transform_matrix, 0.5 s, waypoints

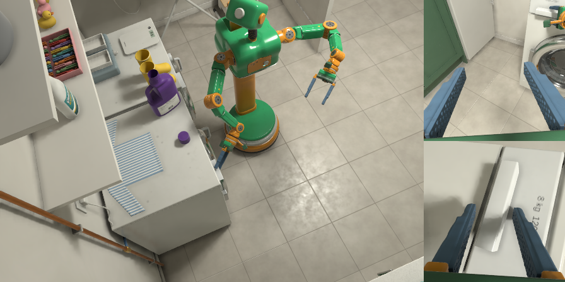R 482 -400 756, 56 -75 -34, 21 -27 94, 48. L 429 155 944, 52 -74 -41, -82 -58 0, 76. Camera 1146 -490 2366, -45 6 -89, 37 92 -12
right matrix: 0.800 0.207 0.564 0.482 0.600 -0.274 -0.751 -0.400 -0.001 0.939 -0.343 0.756; gripper: 0.048
left matrix: 0.242 -0.817 0.523 0.429 -0.337 -0.577 -0.744 0.155 0.910 0.004 -0.415 0.944; gripper: 0.076

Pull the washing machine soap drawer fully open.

right matrix: 0.800 0.209 0.562 0.483 0.600 -0.273 -0.752 -0.400 -0.004 0.939 -0.344 0.757; gripper: 0.034
left matrix: 0.242 -0.817 0.523 0.429 -0.336 -0.577 -0.745 0.155 0.910 0.005 -0.415 0.944
